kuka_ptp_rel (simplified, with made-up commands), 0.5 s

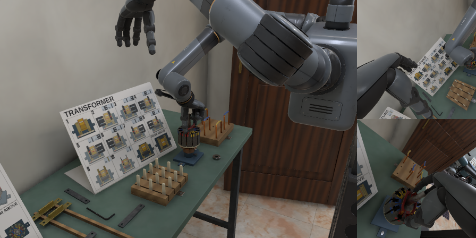R joints 103 16 -117 68 -70 91 -20, 488 -15 148, -3 0 -100, -15 -99 1, 41, tips 17 7 124, 27 86 125, 6 44 65, -13 41 58. L joints 74 107 -42 119 116 -71 9, 499 289 515, 0 0 -100, -87 50 0, 96, tips 17 13 122, 29 -106 123, 6 -107 125, -18 -107 121. Torso joints 727. Base. Camera 16 1016 704, 41 -81 -42, -89 -46 0

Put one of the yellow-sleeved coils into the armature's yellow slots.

R: PTP_REL {A1 2.86, A2 2.61, A3 1.49, A4 2.71, A5 1.10, A6 2.14, A7 0.26}
R: GRIP(48.9)
R: SET_thumb({thumb_x 0.0, thumb_y -6.0, thumb_z 0.0})
R: SET_index({index_x 0.2, index_y 4.5, index_z 0.0})
R: SET_middle({middle_x 0.0, middle_y -0.1, middle_z 7.0})
R: SET_ring({ring_x -0.1, ring_y -0.7, ring_z 6.0})
L: PTP_REL {A1 0.01, A2 0.08, A3 0.02, A4 0.08, A5 0.04, A6 0.03, A7 0.01}
